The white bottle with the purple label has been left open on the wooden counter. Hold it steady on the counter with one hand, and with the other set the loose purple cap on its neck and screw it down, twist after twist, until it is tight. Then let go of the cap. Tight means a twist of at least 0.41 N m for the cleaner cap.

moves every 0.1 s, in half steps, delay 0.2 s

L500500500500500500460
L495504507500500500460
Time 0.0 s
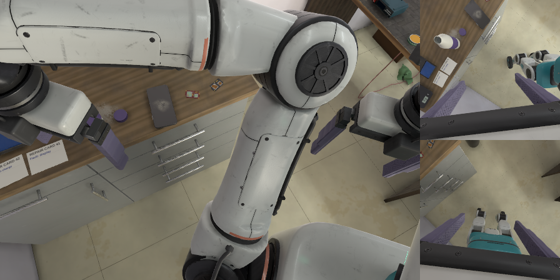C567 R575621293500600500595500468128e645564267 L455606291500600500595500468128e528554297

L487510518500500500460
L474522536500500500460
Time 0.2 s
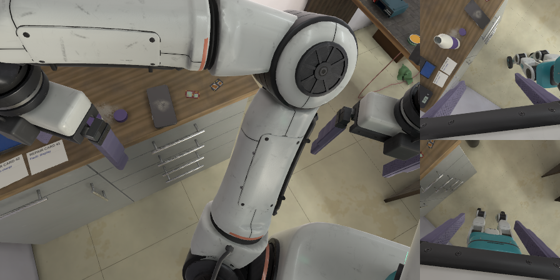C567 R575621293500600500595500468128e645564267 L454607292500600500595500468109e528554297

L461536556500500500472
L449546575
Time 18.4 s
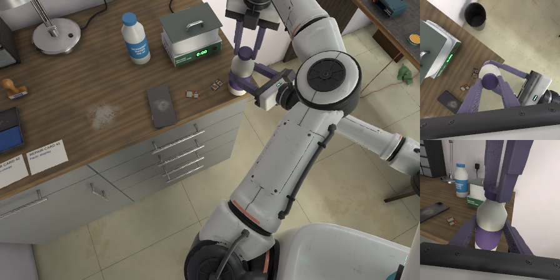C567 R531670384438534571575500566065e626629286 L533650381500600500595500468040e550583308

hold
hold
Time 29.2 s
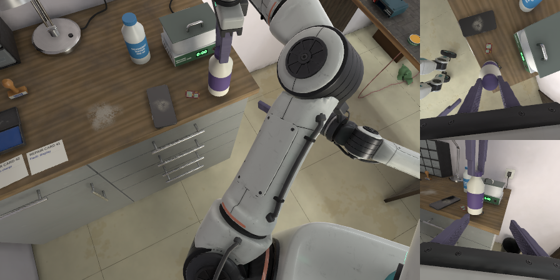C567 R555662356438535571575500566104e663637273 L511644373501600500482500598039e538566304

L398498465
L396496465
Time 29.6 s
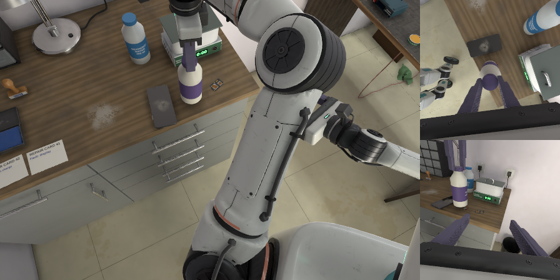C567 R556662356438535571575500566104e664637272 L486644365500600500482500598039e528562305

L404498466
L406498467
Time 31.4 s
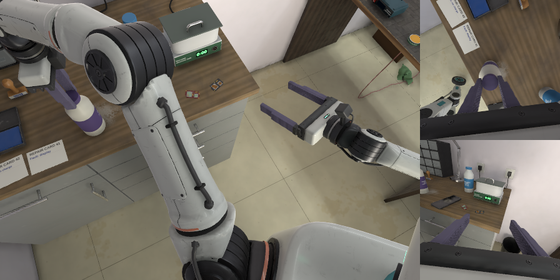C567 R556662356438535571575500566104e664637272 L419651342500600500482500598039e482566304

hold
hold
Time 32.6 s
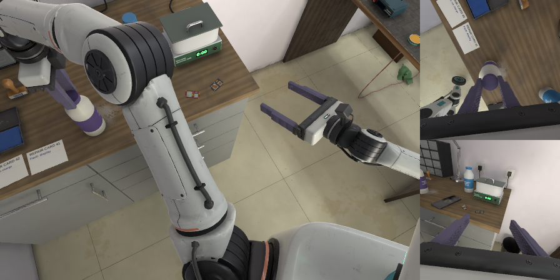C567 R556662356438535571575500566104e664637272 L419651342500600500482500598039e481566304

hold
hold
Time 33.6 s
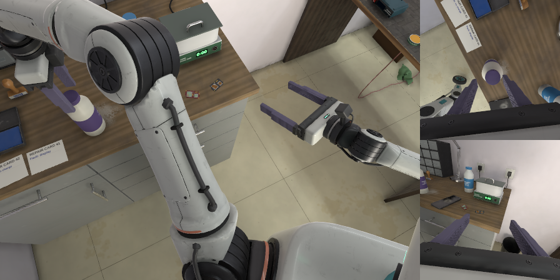C567 R556662356438535571575500566104e664637272 L423644339500600500482500598065e486560301

L537442461
L527460470
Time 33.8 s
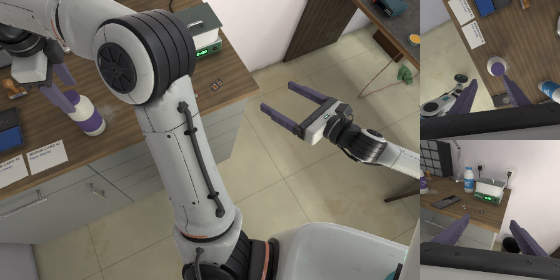C567 R556662355438535571575500566104e664637272 L428634333499600500482499598065e491555297

L517474481
L510486489
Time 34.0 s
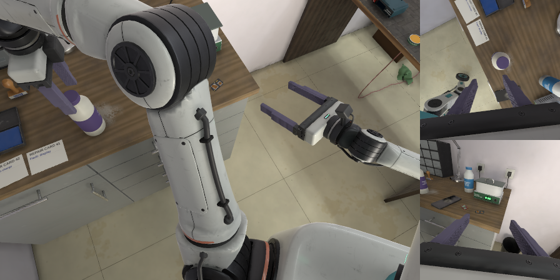C567 R556662356438535571575500566104e664637272 L431630330500600500482500598065e495551294

hold
hold
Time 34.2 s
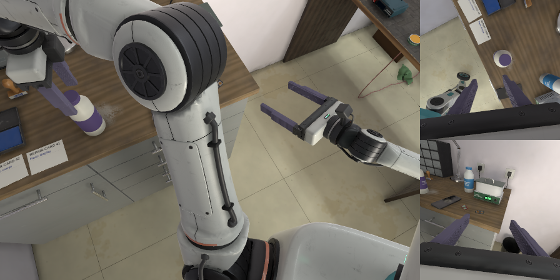C567 R556662355438535571575500566104e664637272 L432629329500600500482500598065e497550293

hold
hold
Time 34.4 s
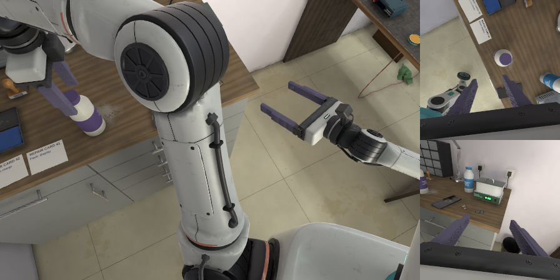C567 R556662356438535571575500566104e664637272 L432629329500600500482500598065e497550293

hold
hold
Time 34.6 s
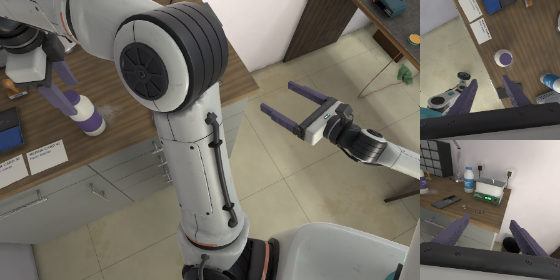C567 R556662356438535571575500566104e664637272 L432629329500600500482500598065e497550293

hold
hold
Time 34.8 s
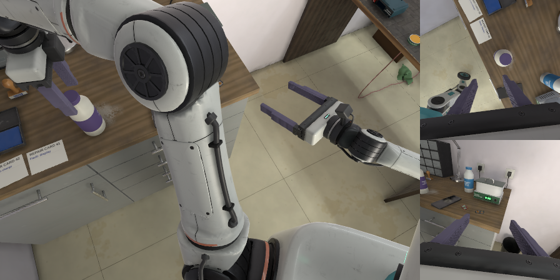C567 R556662356438535571575500566104e664637272 L432629330500600500482500598065e497550293

hold
hold
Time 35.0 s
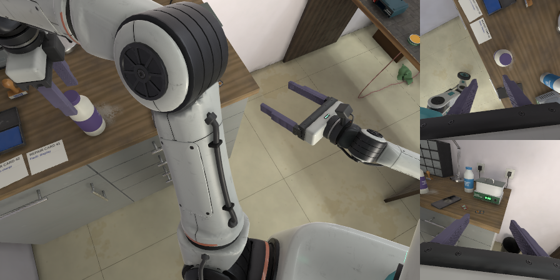C567 R556662356438535571575500566104e664637272 L432629330500600500482500598065e497550293

hold
hold
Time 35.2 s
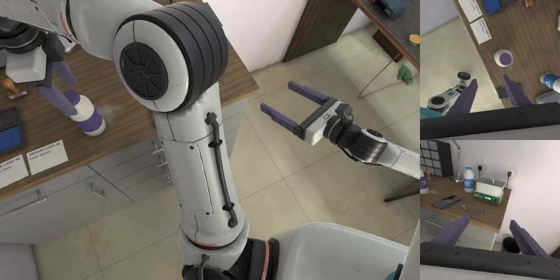C567 R556662356438535571575500566104e664637272 L432629330500600500482500598065e497550293

done
